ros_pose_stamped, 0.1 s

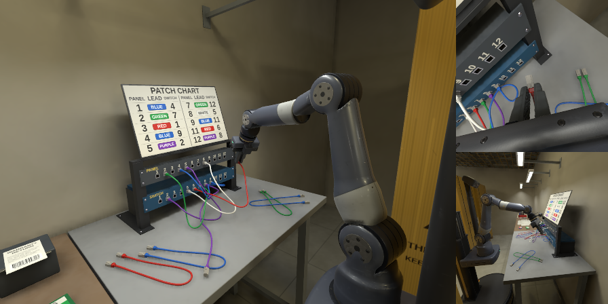R 605 -159 1037, 50 -18 -85, -45 -89 -8, 10. Base. Camera -25 585 1298, 66 -71 -22, -74 -68 -3
pose: {position: {x: 0.6051, y: -0.1595, z: 1.0373}, orientation: {x: 0.932, y: -0.232, z: 0.275, w: 0.026}}
gripper: {position: 0.0100}
base: {forward: 0.0000, left: 0.0000, turn_left: 0.000}

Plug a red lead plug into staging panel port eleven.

pose: {position: {x: 0.6180, y: -0.1511, z: 1.0557}, orientation: {x: 0.954, y: -0.107, z: 0.281, w: 0.012}}
gripper: {position: 0.0004}
base: {forward: 0.0002, left: 0.0000, turn_left: 0.000}
